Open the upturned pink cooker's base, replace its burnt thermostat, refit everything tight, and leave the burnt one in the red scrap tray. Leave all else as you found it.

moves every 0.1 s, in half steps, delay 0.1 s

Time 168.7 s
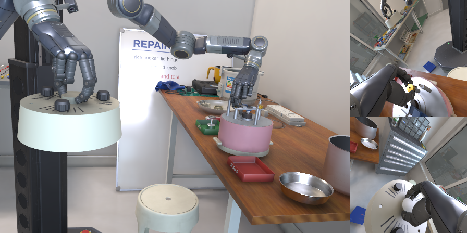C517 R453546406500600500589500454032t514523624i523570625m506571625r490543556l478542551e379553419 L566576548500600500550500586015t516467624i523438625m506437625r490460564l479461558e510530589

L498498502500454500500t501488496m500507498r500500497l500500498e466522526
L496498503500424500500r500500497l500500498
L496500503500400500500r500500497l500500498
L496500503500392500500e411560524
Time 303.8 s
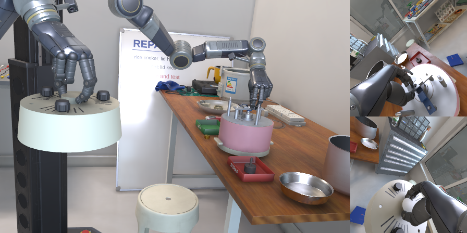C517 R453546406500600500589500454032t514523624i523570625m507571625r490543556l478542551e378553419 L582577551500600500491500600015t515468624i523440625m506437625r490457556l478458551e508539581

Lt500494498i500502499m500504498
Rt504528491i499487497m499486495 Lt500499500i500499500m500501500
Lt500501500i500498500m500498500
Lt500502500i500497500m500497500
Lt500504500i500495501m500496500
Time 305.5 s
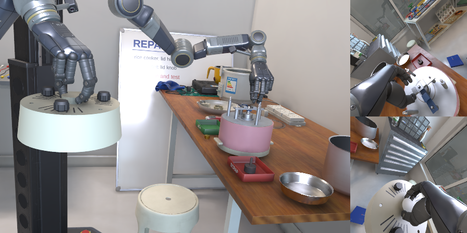C517 R453546406500600500589500454032t515524624i524570625m505571625r490543556l478542551e378553419 L582569553500600500489500599029t515475624i523431625m506431626r490459565l479461559e509537583

L497484598500458500500e470504541
L499498608500452500500e465508538
L499504609500450500500
L499514608500450500500
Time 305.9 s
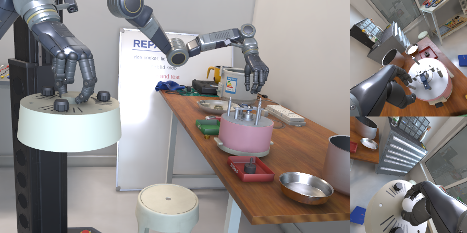C517 R453546406500600500589500454032t515524624i524570625m505571625r490543556l478542551e379553419 L582565572500600500460500592029t515475624i523431625m506431626r490460566l479461560e503538591

L500530601500448500500
L499554587500450500500
Rt502527491 L499574569502454500500
L498590549502458500500
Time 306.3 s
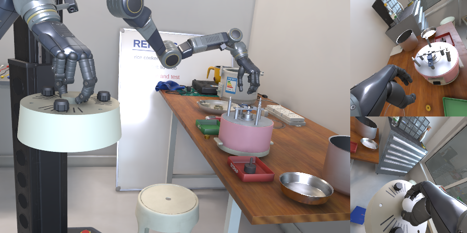C517 R453546406500600500589500454032t515524624i524570625m505571625r490543556l478542551e379553419 L582573594500600499428500570029t515475625i523431625m506431626r490460566l479461560e495542595

L499600531502464500500
L499604518502470500500e475532482
L498606514502472498500
L498594512500476498500
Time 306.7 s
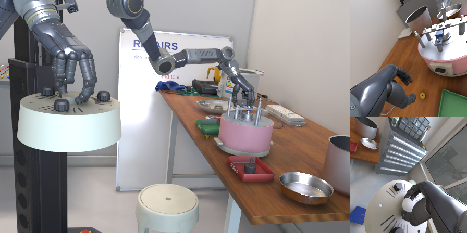C517 R453546406500600500589500454032t515524624i524570625m505571625r490543556l478542551e379553419 L582594602499600500412499547029t515475625i523431625m506431626r490460566l479461560e489549591

L497572507500486500500
L498546502
L498526498
L498510500502500498500
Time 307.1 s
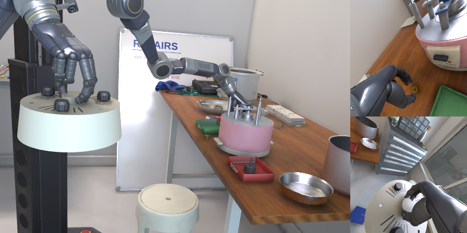C517 R453546406500600500589500454032t515524624i524570625m505571625r490543556l478542551e379553419 L582611604499600499407499536029t515475625i523431625m506431626r490460566l479461560e488552588

L498502500
hold
hold
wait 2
L500506498
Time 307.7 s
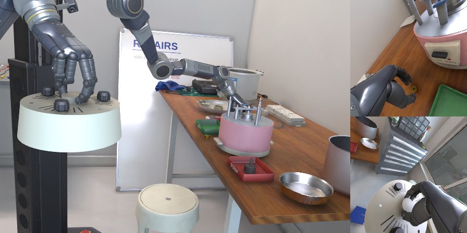C517 R453546406500600500589500454032t515524624i524570625m505571625r490543556l478542551e379553419 L582612604500600500407500536029t515475625i523431625m506431626r490460566l479461560e488553587

L500512500
L498520500
L498522500
L498520500
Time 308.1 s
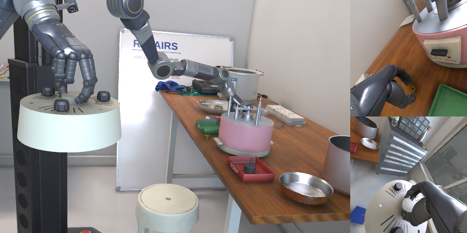C517 R453546406500600500589500454032t515524624i524570625m505571625r490543556l478542551e379553419 L582615604500600500407500536029t515475625i523431625m506431626r490460566l479461560e489552587

L498512500
hold
hold
hold
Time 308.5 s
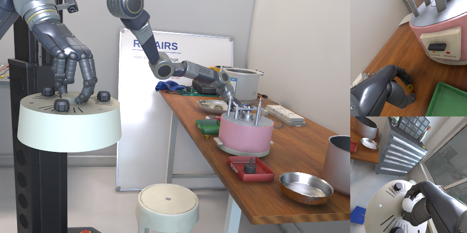C517 R453546406500600500589500454032t515524624i524570625m505571625r490543556l478542551e379553419 L582618604500600500407500536029t515475625i523431625m506431626r490460566l479461560e490552586

Lt500494500i500505500m500506500
hold
Lt500495500i500505500m500506500
Lt500499500i500501500m500501500
Lt501494498i500502499m500503498r500500499l500500499
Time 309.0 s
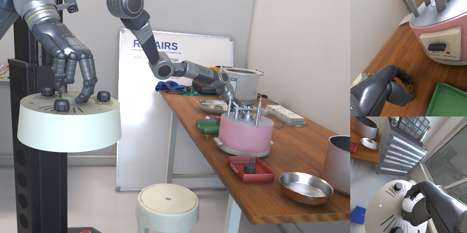C517 R453546406500600500589500454032t515524624i524570625m505571625r490543556l478542551e379553419 L582618604500600500407500536018t515470625i523437625m506437626r490460566l479461560e490552586

Lt501489496i500505498m500505497r500500497l500500497
Rt501527491m501486495 Lt501486496i499506498m500507497
Lt501488497r500500497l501500497
L498494500r500500497
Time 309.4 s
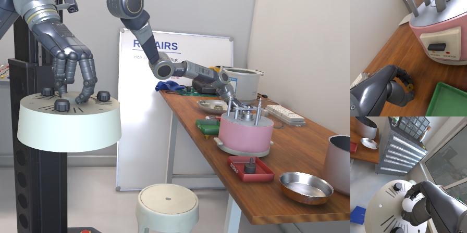C517 R453546406500600500589500454032t514524624i524570625m506571625r490543556l478542551e379553419 L582619604500600500407500536015t515468624i524438625m507437625r490460564l479461557e490552586

L498486500r500500497l501499498
L498468500r500500497l500499498
L498448500500498500500r500500497l500500498
L499426496500492500500l500500498
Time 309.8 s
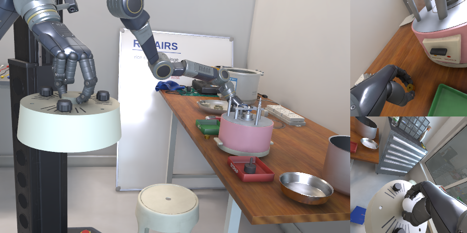C517 R453546406500600500589500454032t513524624i524570625m507572625r490543556l478542551e379553419 L582614604500600500407500536015t515468624i523438625m507437625r491460560l479460554e489552587

L500406490500484500500
Rt504527491 L500394486500478500500r499499498l500499498e485504508
L500390484498476500500e494498511
L499390480498472500500e503494506
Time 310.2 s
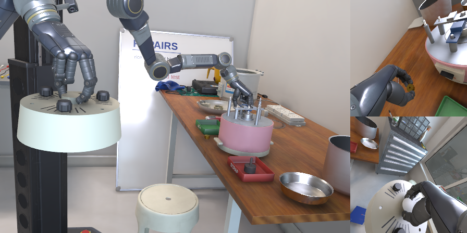C517 R453546406500600500589500454032t513524624i524570625m507572625r490543556l478542551e379553419 L582593602500600500403500524015t515468624i523438625m507437625r490460557l479460552e485554588

L502394471500468500500t500489497r500498499l500499499e512492500
L505404455500464502500e519492495
Rt505527491 L508418434500458502500
L511440415500454500500
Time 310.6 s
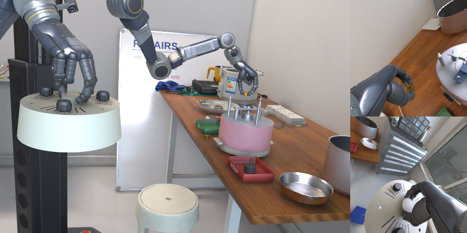C517 R453546406500600500589500454032t513524624i524570625m507572625r490543556l478542551e379553419 L583572594500600500400500498015t515468624i523438625m507437625r490458556l478459551e487553588

L511462401500452500500
L512480395498452500500
L512490393498452500500
L512500395500452500500
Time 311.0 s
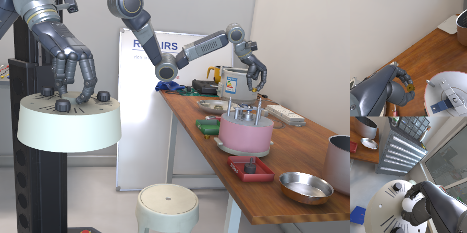C517 R453546406500600500589500454032t515524624i524570625m507572625r490543556l478542551e379553419 L586565572500600500407499464015t515468624i523438625m507437625r490458556l478458551e495552580

L513506399500456500500
L508516424500466498500e532486459
L502530463e509498480
L499534494500496500500
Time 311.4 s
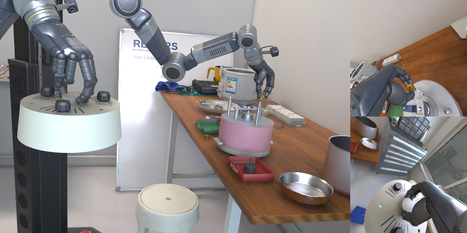C517 R453546406500600500589500454032t515524624i524570625m507572625r490543556l478542551e379553419 L589567553500600500421500439015t515468624i523438625m507437625r490458556l478459551e504550569

L496524503
L498512502498500500500
hold
hold
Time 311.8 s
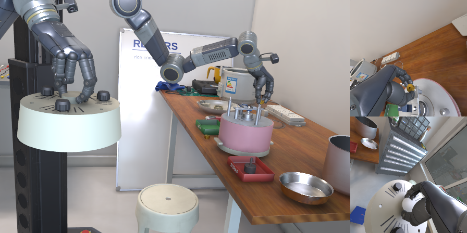C517 R453546406500600500589500454032t515524624i524570625m507572625r490543556l478542551e378553419 L589572553500600500421500438015t515468624i523438625m507437625r490458556l478458551e502551568

hold
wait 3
L498500500
L496502501
L496504501
